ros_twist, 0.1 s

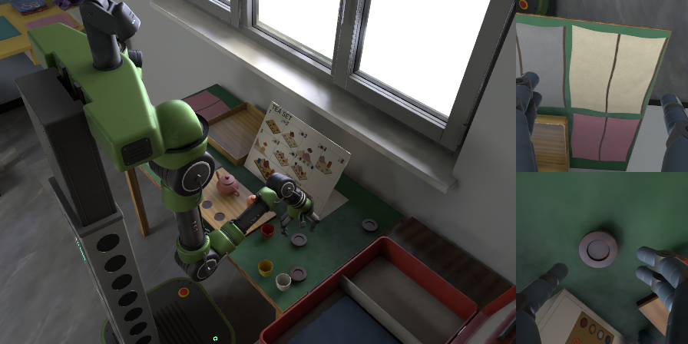R 480 -219 72, 0 0 -100, -87 49 1, 74, tips 0 -46 145, 12 45 147, -12 45 147. L 268 622 224, 0 0 -100, -9 100 0, 126, tips 0 75 145, 12 -74 147, -12 -74 147. Base. Camera -243 -979 1338, 42 59 -69, 81 -58 0

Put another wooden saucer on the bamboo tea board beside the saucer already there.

right_twist: {linear: {x: 0.001, y: -0.001, z: -0.102}, angular: {x: 0.00, y: 0.00, z: 0.00}}
right_gripper: {position: 0.075}
right_thumb: {thumb_x: 0.000, thumb_y: 0.000, thumb_z: 0.000}
right_index: {index_x: 0.000, index_y: 0.000, index_z: 0.000}
right_middle: {middle_x: 0.000, middle_y: 0.000, middle_z: 0.000}
left_twist: {linear: {x: 0.000, y: 0.000, z: 0.000}, angular: {x: 0.00, y: 0.00, z: 0.00}}
left_gripper: {position: 0.126}
left_thumb: {thumb_x: 0.000, thumb_y: 0.000, thumb_z: 0.000}
left_index: {index_x: 0.000, index_y: 0.000, index_z: 0.000}
left_middle: {middle_x: 0.000, middle_y: 0.000, middle_z: 0.000}
cmd_vel: {linear: {x: 0.000, y: 0.000}, angular: {z: 0.00}}
